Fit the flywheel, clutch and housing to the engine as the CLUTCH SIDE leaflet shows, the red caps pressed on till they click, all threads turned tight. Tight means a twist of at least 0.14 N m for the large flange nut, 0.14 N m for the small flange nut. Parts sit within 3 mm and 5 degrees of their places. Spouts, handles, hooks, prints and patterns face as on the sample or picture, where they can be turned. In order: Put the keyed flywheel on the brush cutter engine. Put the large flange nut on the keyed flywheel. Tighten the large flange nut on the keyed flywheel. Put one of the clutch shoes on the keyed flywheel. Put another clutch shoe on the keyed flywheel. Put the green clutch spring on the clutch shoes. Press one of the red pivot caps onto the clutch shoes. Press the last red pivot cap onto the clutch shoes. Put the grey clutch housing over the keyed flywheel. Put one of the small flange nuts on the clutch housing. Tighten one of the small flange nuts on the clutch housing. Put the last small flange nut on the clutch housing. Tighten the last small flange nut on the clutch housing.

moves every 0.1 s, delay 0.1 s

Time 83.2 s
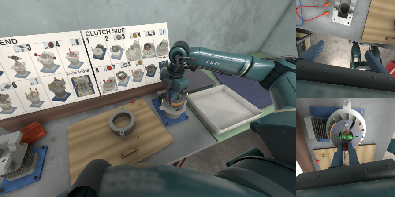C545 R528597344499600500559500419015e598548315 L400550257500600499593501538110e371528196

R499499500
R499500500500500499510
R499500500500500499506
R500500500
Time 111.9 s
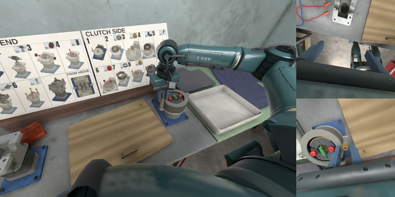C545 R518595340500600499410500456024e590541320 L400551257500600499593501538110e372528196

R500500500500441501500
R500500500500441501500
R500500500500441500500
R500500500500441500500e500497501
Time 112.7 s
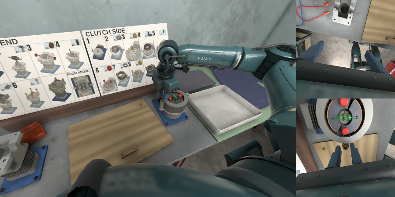C545 R518595340499600500563500422024e591541320 L400551257500600499593501538110e372528196

R500500500500441500500
R500500500500441500500e501497501
R500500500500443500500
R500500500500450500500
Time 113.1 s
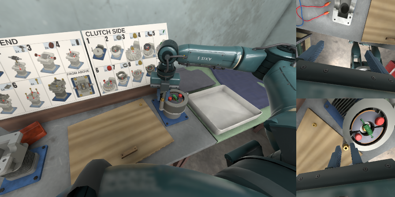C545 R518595340499600500600501501024e591541320 L400551257500600499593501538110e372528196

R500500500500460500476
R500500500500477500500
R500500500500492500500
hold
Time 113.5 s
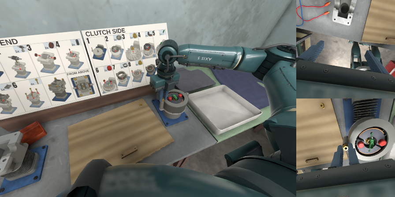C545 R518595341499600500588501548012e591541320 L400551257500600499593501538110e372528196

hold
hold
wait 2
R500500500500525500500
R500500500500550500500
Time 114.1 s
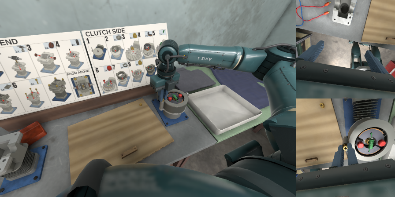C545 R518595340499600500590501543011e591541320 L400551257500600499593501538110e372528196

R500500500500558500500e499498501
R500500500500558500500
R500500500500558500500
R500500500500559500500
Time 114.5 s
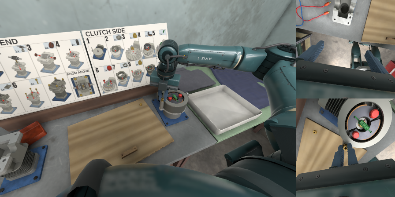C545 R518595341499600500591500459011e591541320 L400551257500600499593501538110e372528196

R500500500500559500500e500498501
R500500500500559500500
R500500500500559500500
R500500500500559500500
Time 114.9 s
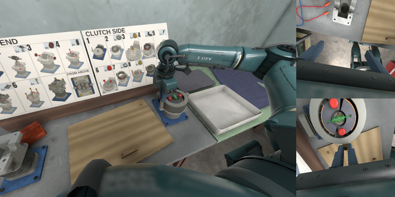C545 R518595340500600500524500403011e591541320 L400551257500600499593501538110e372528196

R500500500500559500500
R500500500500559500500e500497501
R500500500500559500500
R500500500500559500500
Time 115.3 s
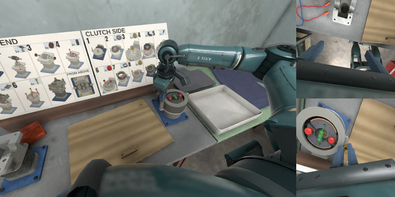C545 R518595340500600500439499421011e591541320 L400551257500600499593501538110e372528196

R500500500500559500500
R500500500500559500500
R500500500500559500500e499498501
R500500500500559500500
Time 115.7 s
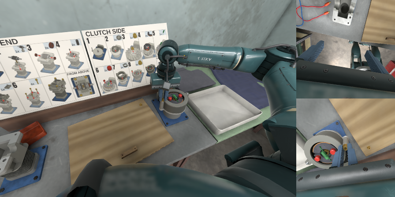C545 R518595340499600499400499498011e591542320 L400551257500600499593501538110e372528196

R500500500500558500500
R500500500500558500500
R500500500500559500500e500498501
R500500500500558500500
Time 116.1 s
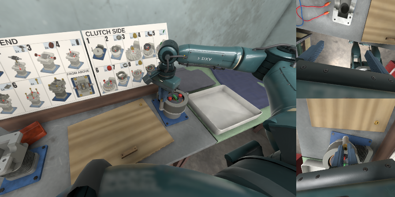C545 R518595340499600500436500577011e591541320 L400551257500600499593501538110e372528196

R500500500500550500500
R500500500500540500500
R500500500500524500500
hold
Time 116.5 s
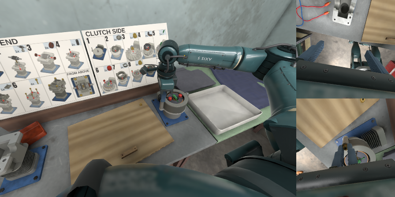C545 R518595340499600500499500600011e591541320 L400551257500600499593501538110e372528196

hold
hold
R500500500500475500513
R500500500500450500500
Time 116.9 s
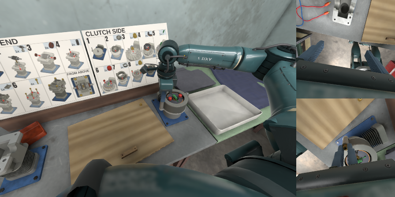C545 R518595340499600500497500600013e591541320 L400551257500600499593501538110e372528196

R500501500500442500500e499498501
R500501500500441500500
R500500500500441500500
R500499500500442500500
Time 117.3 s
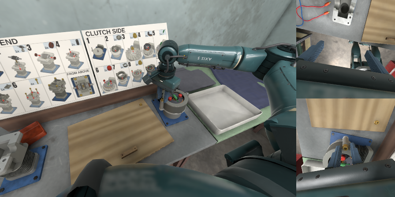C545 R518595340499600499421500561024e591541320 L400551257500600499593501538110e372528196

R500499500500442500500
R500500500500441500500e500497501
R500501500500441500500
R500500500500441500500
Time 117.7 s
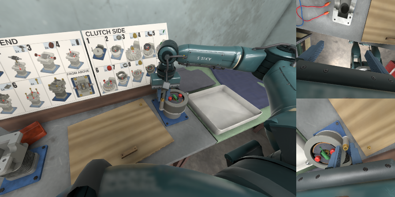C545 R518595340500600499403499476024e591541320 L400551257500600499593501538110e372528196

R500500500500441500500
R500500500500441500500
R500500500500441500500
R500500500500442500500e500497501
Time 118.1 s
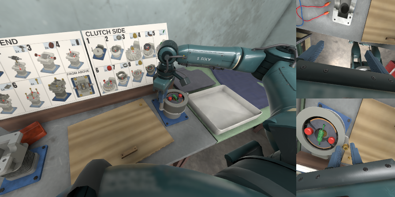C545 R518595340500600500458500409024e591542320 L400551257500600499593501538110e372528196

R500500500500442500500
R500500500500441500500
R500500500500441500500
R500500500500441500500
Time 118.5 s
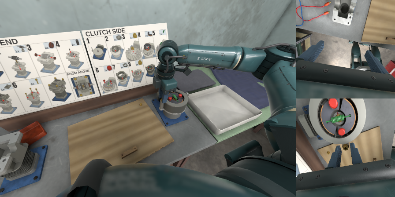C545 R518595340500600500545500410024e591541320 L400551257500600499593501538110e372528196

R500500500500442500500e501498500
R500500500499441500500
R500500500499441500500
R500500500500443500500
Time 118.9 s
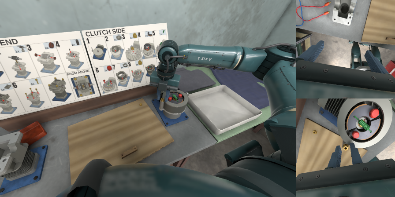C545 R518595340499600500598501479024e591541320 L400551257500600499593501538110e372528196

R500500500500449500500
R500500500500458500476
R500500500500476500500
hold
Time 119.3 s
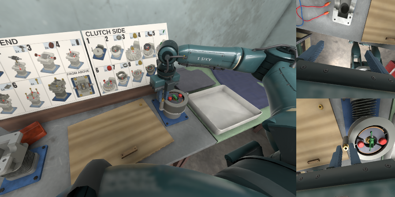C545 R518595340499600500588501547015e591542320 L400551257500600499593501538110e372528196

hold
hold
hold
R500500500500525500500e500496501
R500500500500550500500
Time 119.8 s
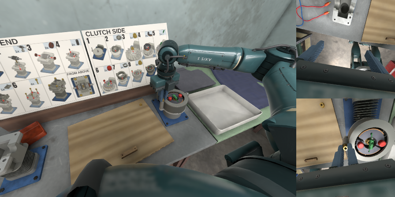C545 R518595340499600500590501544011e591542320 L400551257500600499593501538110e372528196

R500500500500558500500
R500500500500558500500
R500500500500558500500
R500500500500559500500e500497501
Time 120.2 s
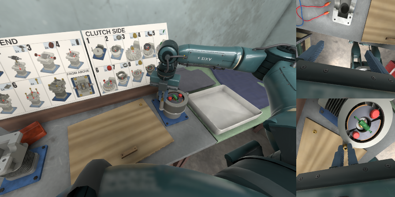C545 R518595340499600500591501459011e591541320 L400551257500600499593501538110e372528196

R500500500500559500500
R500500500500559500500
R500500500500558500500
R500500500500559500500
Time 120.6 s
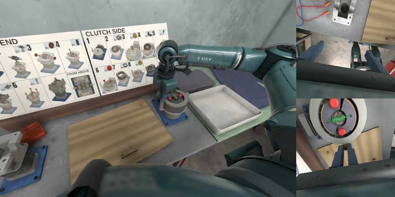C545 R518595340499600500525500403011e591541320 L400551257500600499593501538110e372528196

R500500500500559500500e499498501
R500500500500559500500
R500500500500559500500
R500500500500558500500
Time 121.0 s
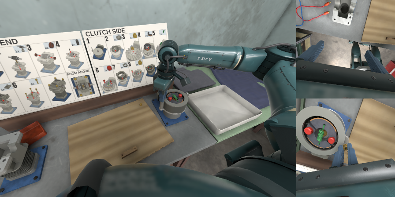C545 R518595340499600500440499420011e591541320 L400551257500600499593501538110e372528196

R500500500500558500500
R500500500500559500500e499498501
R500500500500559500500
R500500500500559500500
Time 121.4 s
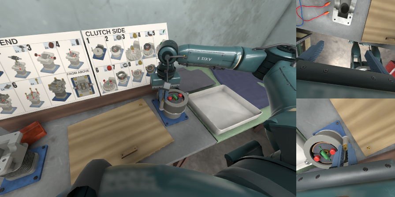C545 R518595340499600500400499497011e591541320 L400551257500600499593501538110e372528196

R500501500500559500500
R500501500500559500500e499498501
R500501500500559500500
R500501500500557500500
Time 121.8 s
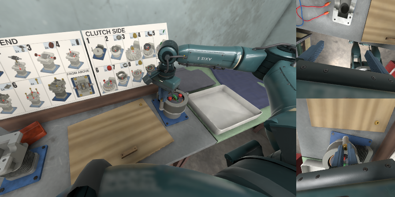C545 R518595341499600500435500576011e591541320 L400551257500600499593501538110e372528196

R500501500500551500500
R500501500500542500500
R500501500500524500500
R500501500500508500500
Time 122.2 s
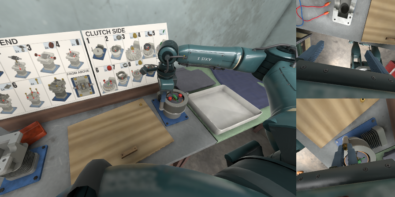C545 R518595341499600500500500600011e591541320 L400551257500600499593501538110e372528196

hold
hold
R500500500500475500513e501497500
R500500500500450500500
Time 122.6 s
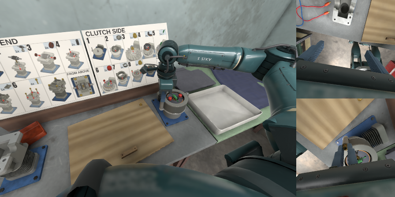C545 R518595341499600500498500600011e591542320 L400551257500600499593501538110e372528196

R500500500500441500500
R500500500500441500500
R500500500500441500500
R500500500500442500500e500497501
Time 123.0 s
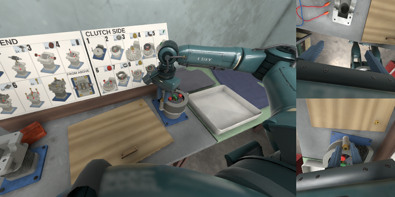C545 R518596340499600500421500561024e591542320 L400551257500600499593501538110e372528196

R500500500500441500500
R499500500500441500500
R500500500500442500500
R500500501500441500500
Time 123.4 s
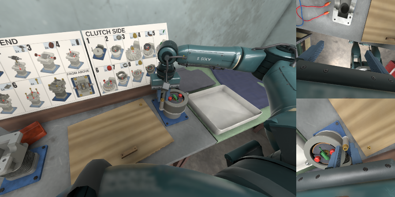C545 R518596340500600500403500477024e591541320 L400551257500600499593501538110e372528196

R500500500500441500500
R500500500500441500500e499497501
R500500500500442500500
R500500500500442500500
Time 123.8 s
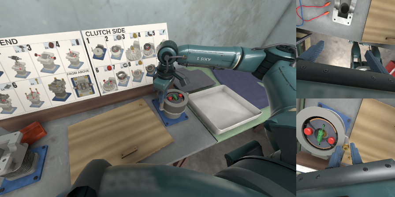C545 R518596341500600500458500409024e590541320 L400551257500600499593501538110e372528196

R500500500500441500500
R500500500500441500500
R500500500500441500500
R500500500500441500500e501497500
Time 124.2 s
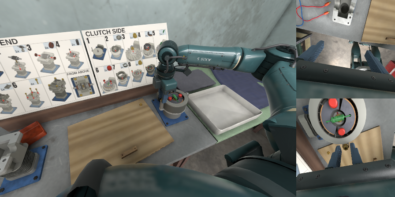C545 R518596340500600500544500410024e591542320 L400551257500600499593501538110e372528196

R500500500500441500500
R500500500500442500500
R500500500499442500500
R500500500500442500500
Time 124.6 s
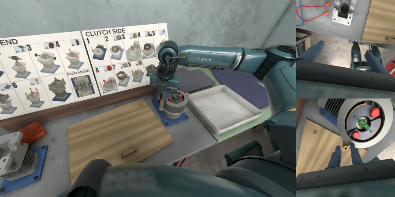C545 R518596340499600500598501478024e591541320 L400551257500600499593501538110e372528196

R500500500500450500500
R500500500500461500476e501498500
R500500500500477500500
hold
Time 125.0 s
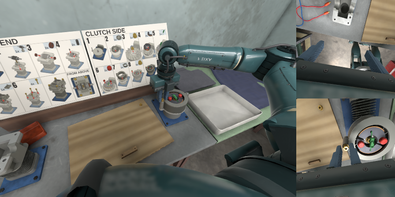C545 R518596341499600500589501545016e591541320 L400551257500600499593501538110e372528196

hold
hold
hold
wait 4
R499500499500525500500
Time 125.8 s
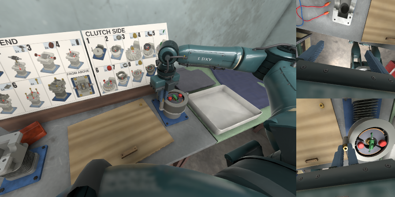C545 R518596341499600500588501547012e591541320 L400551257500600499593501538110e372528196

R499500499500550500500
R499500499500558500500
R499500499500558500500e500497501
R499500499500559500500
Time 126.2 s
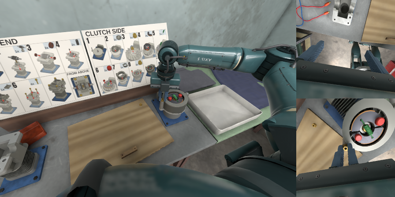C545 R518596340499600500598501479012e591542320 L400551257500600499593501538110e372528196

R499500499500559500500
R499500499500559500500
R499500499500559500500
R499500499500559500500e499498501
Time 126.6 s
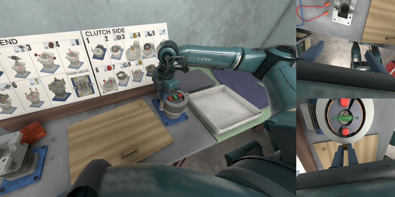C545 R518596340500600500545500410012e591541320 L400551257500600499593501538110e372528196

R499500499500559500500
R499500500500559500500
R499500500500559500500
R499500500501559500500
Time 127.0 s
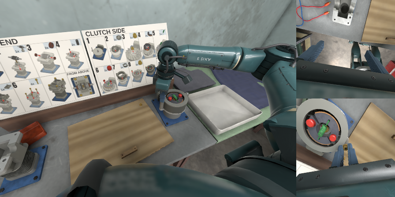C545 R518596340500600499457499410012e590541320 L400551257500600499593501538110e372528196

R499500500501558500500e499497501
R499500500500559500500
R499500500500559500500
R499500500500559500500
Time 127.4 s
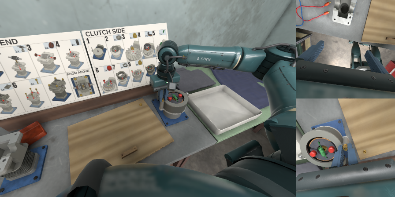C545 R518596340500600499403499477012e591541320 L400551257500600499593501538110e372528196

R499500500500559500500
R499500500500559500500e500497501
R499500500500559500500
R499500500500559500500
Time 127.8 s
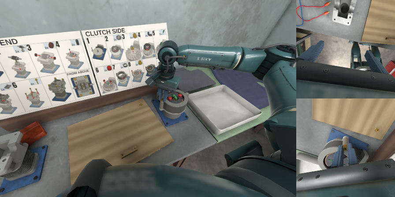C545 R518596340499600499421500562012e591541320 L400551257500600499593501538110e372528196

R499500500500557500500
R499500500500550500500
R499500500500540500500
R499500500500523500500
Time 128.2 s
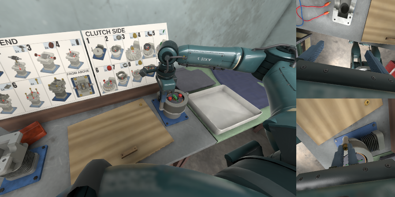C545 R518596340499600500489500599012e591541320 L400551257500600499593501538110e372528196

hold
hold
R499499499500475500512e500496501
R499499499500450500500
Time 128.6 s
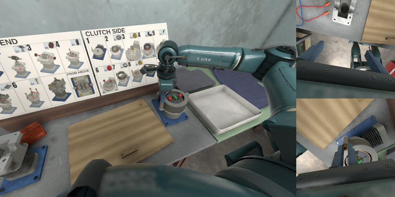C545 R518596340499600499498501600012e591542320 L400551257500600499593501538110e372528196

R500499500500441500500
R501500500500441500500
R500500501500441500500
R500500500500441500500
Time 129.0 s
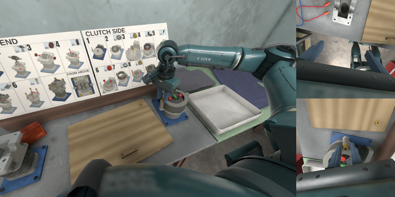C545 R518595340499600499421500562024e590541320 L400551257500600499593501538110e372528196

R500501500500441500500e500497501
R500501500500441500500
R500500500500442500500
R500500500500442500500
